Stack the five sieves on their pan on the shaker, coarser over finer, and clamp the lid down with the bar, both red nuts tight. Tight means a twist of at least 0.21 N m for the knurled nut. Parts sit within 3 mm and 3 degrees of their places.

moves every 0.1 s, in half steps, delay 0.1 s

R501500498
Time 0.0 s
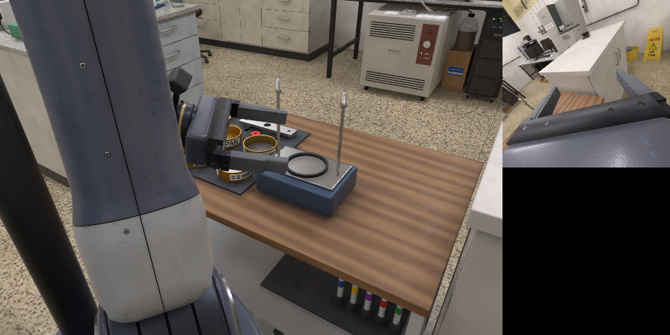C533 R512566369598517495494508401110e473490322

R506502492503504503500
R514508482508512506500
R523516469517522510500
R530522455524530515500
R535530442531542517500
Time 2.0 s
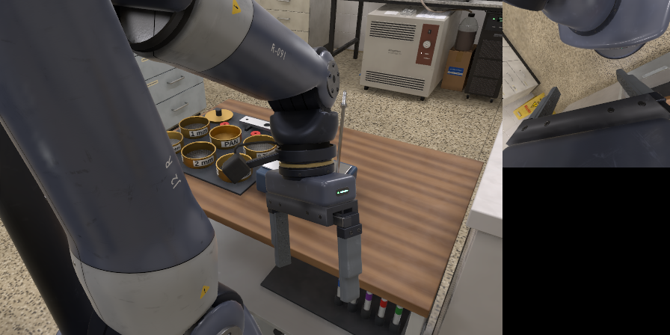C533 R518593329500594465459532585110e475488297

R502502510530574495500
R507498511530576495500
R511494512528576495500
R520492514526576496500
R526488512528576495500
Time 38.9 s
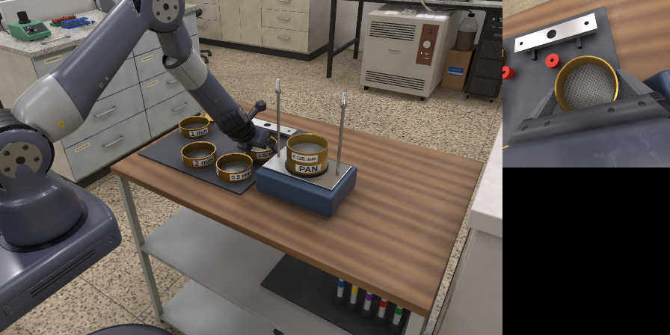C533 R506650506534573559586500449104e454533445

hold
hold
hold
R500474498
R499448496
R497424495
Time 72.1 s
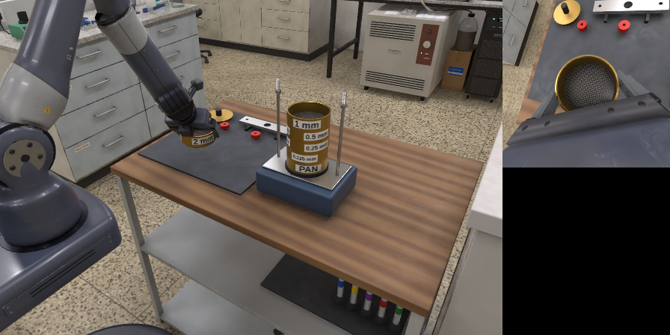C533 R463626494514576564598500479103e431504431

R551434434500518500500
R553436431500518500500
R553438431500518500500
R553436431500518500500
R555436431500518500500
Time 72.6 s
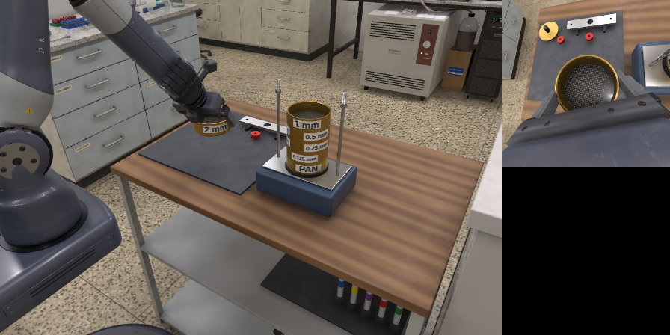C533 R478608475524575561593500463103e423494412

R558442434500518500500
R562444435500518500500
R568450436500516500500
R575456436500512500500
R580464439500510500500
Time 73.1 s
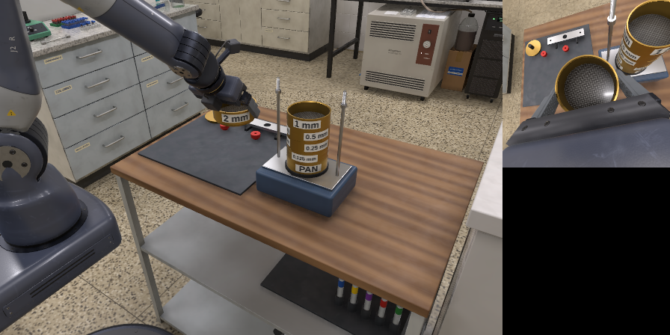C533 R495594456533575557586500450103e418491402

R584470440500510500500
R585474444500510500500
R586476450500508500500
R580484474500506498500
R566492500
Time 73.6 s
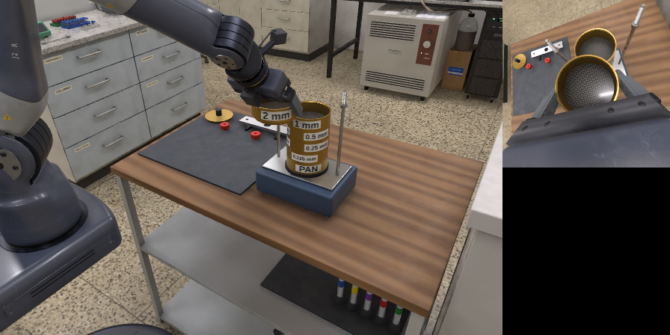C533 R518588443537576554582500443103e428494399

R545498514
R525500517
R511498512500502500500
R505498505
hold
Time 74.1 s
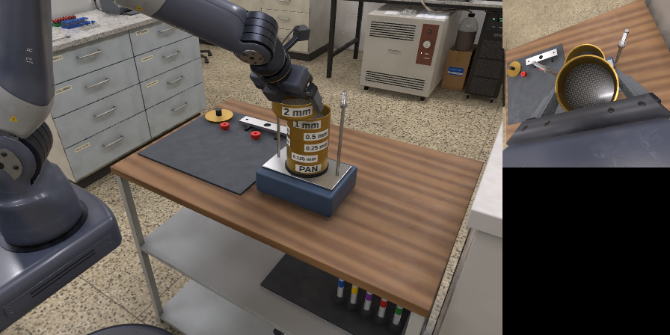C533 R526588446538576553581500442103e434496401

hold
R498498500
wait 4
R498498500
hold
hold
hold
R513500517
R525502535
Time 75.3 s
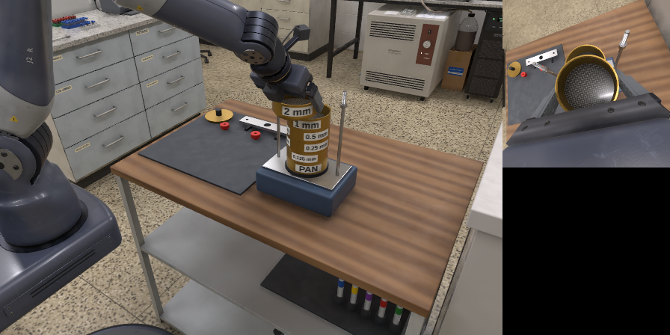C533 R526588446538576553581500442103e435497402

R532502548
R535504551
R529514540
R516524523
R506524509
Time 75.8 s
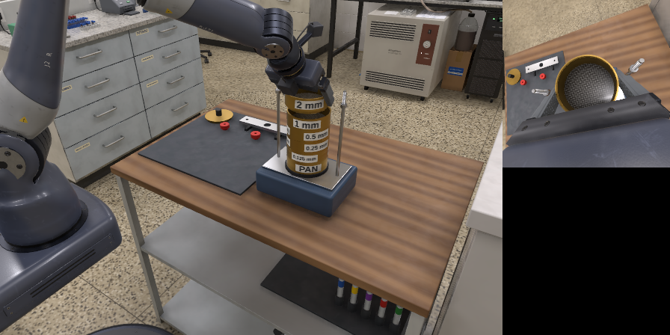C533 R535591458538576553582500442103e443502407

R500518502
R500514498
R500512498
R498508499
hold
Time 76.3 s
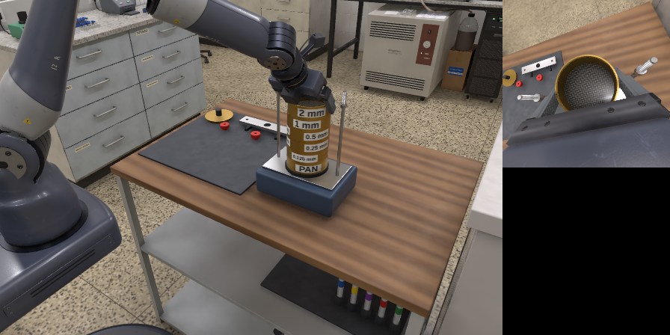C533 R535595459538576553581500442103e445504408

hold
R496502499500500502510
R496500499
hold
hold
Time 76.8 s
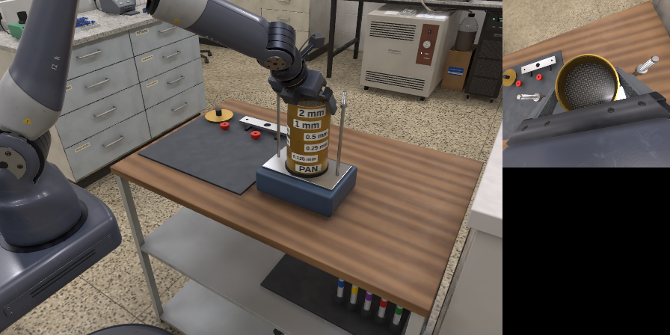C533 R535595459538576553581500442110e445504408

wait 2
R490482486
R478464468
R464452447
R452456438500498500500
R432476451502494500500
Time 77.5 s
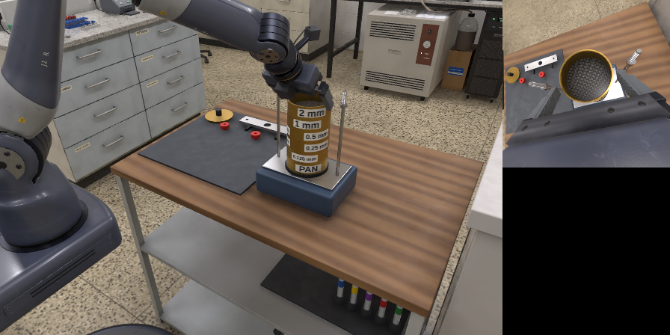C533 R529588451538576553581500442110e435497402

R416502476502490500500
R416532509500488500500
R420554534500486500500
R426564549502484500500
R429562555502484500497
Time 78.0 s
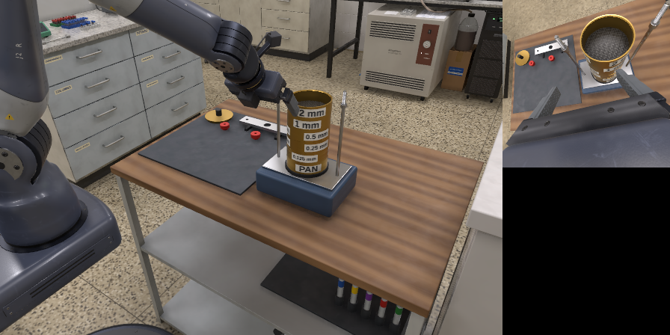C533 R508594451532575558587500451110e428494402

R433558562502484500500
R439550569502486500494
R446546579502486500500
R453538586502486500494
R462534594502486500500
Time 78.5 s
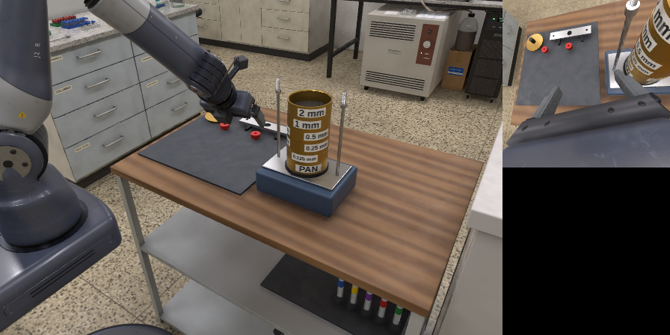C533 R491609471524574563593500464098e432498413

R469528598502488500495
R472526602502488501500
R474524601502488501494
R476522601502488500500
R475522599502488500494
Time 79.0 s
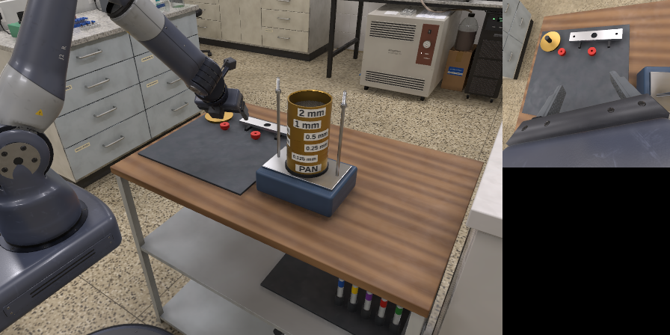C533 R483617499517573566597501475086e436506430

R473522599502488500500
R474522601502488500494
R476522601502488500500
R475522599502488500494
R475522599504488499500
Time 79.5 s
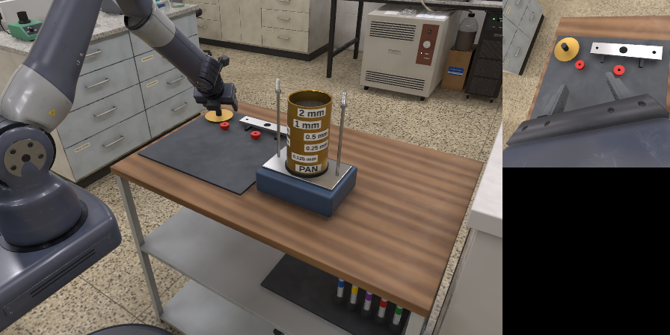C533 R476624527509573568599500486069e436517447

R476522601504488499495
R476524601502488500500
R477526597502488500500
R483532581502492500500
R490536558502496500500
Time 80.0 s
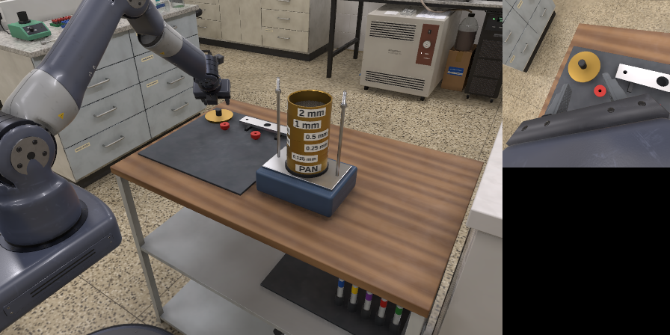C533 R469632555502571570600500498063e435534461

R497532536
R500520516502500500497
R501510506
R502506501
hold
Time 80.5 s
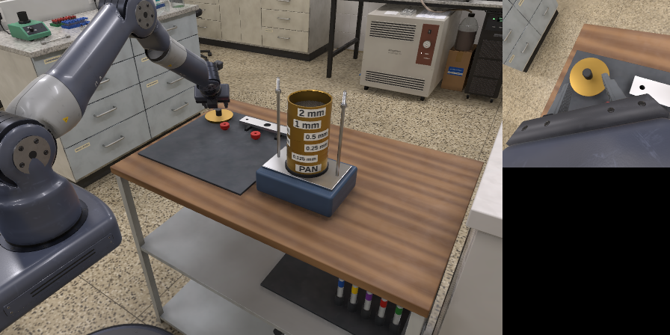C533 R468639562501571570600500499060e436541466

hold
R500498498
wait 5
R501496496
hold
hold
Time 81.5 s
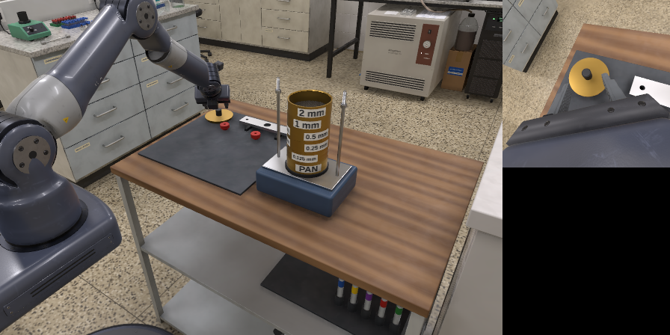C533 R468639562501571571600500499060e436541465

hold
R501508512
R502520524
R503528528
R502524526
R502522524
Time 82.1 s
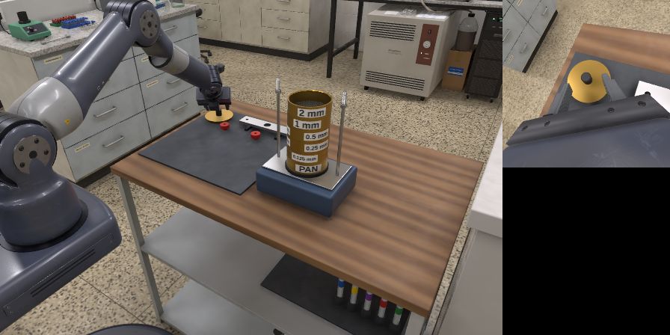C533 R469644567501571570600500499060e436549469

R501520520
R499514513
R500508506
hold
hold
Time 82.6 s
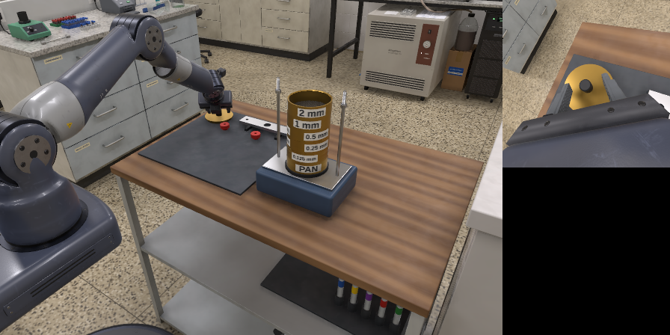C533 R469648572501571570600500499060e436555471

hold
R500498498500500500460
R500498498500500500460
R500498498500500500460
R500498498500500500462
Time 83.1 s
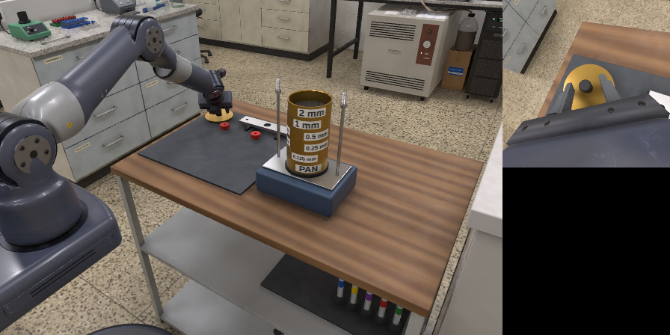C533 R469648572501571570600500499041e436555471

hold
hold
hold
hold
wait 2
R501474498
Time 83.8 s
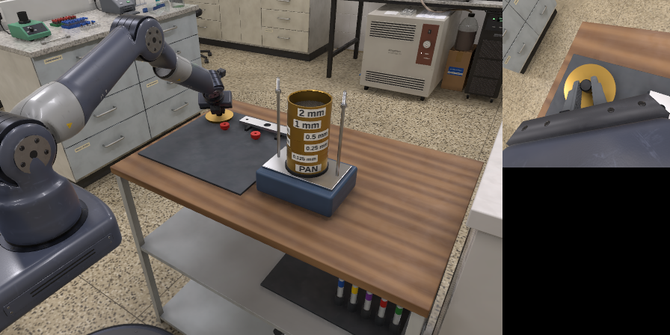C533 R469648572501571570600500499021e436555471

R501446496
R500420494
R502412485
R508420457500504500500
R513432429500508502500
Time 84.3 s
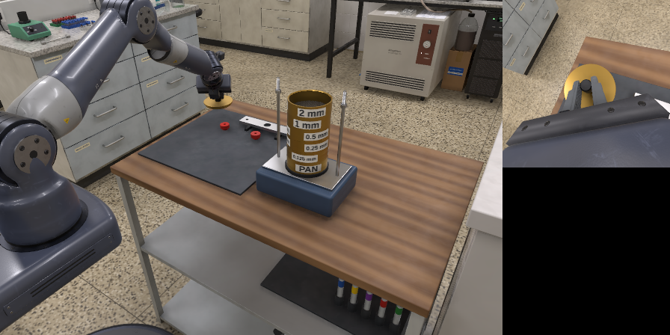C533 R470630568502571570600499497021e434539465

R517448411500512502500
R519458403500512500500
R518462399500512500500
R518462399500512500500
R520462400498512500500
